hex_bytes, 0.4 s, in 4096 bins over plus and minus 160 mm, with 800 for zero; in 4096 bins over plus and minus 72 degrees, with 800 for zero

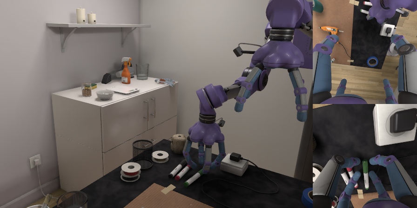R 191 519 907, -1 100 0, 1 0 -100, 45, tips 0 -33 178, 33 0 179, 0 32 179, -33 0 178. L 339 219 743, 0 100 0, -33 0 94, 195, tips 0 110 179, 110 0 179, 0 -110 179, -110 0 179. Camera 1306, 1 29 96, 100 -2 0

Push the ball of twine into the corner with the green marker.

7D481E80480380D798C3C800800800800800800800800800800800800800800800800800800000800800800800800800800800800800800800
